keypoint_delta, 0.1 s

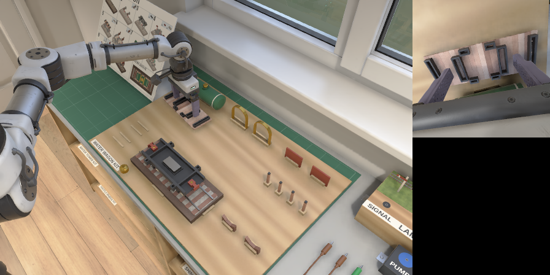R -106 775 830, 0 100 0, -59 0 80, 105. Base. Camera 817, -4 75 66, 100 5 0

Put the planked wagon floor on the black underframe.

R500507500
